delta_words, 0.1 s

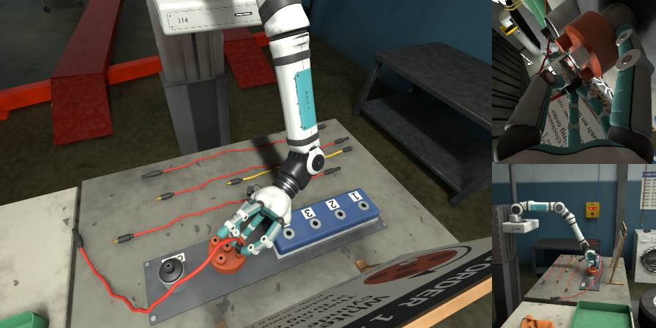R 5 512 212, -60 35 -72, 78 7 -62, 12, tips 0 -16 146, 92 -30 144, 5 11 145, -8 10 145, -90 -29 145. Base. Camera 637, 2 75 66, 100 -2 0

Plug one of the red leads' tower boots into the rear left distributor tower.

R right 1 down 13 away 1 tipaway 0 close 12t500525483i499500500m490482486r512484487l500500501 B500500500
